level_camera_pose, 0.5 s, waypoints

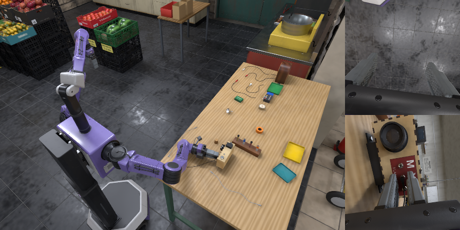R 209 1140 777, 94 4 -34, 4 -100 -1, 20. L -622 799 1355, 0 100 0, -77 0 64, 94. Base. Camera 1203, -4 70 71, 100 6 0
R552785444594504466504400499020 L345700589500600500423500564094 B500500500

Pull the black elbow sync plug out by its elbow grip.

R553785444594505466504400499000 L344700589
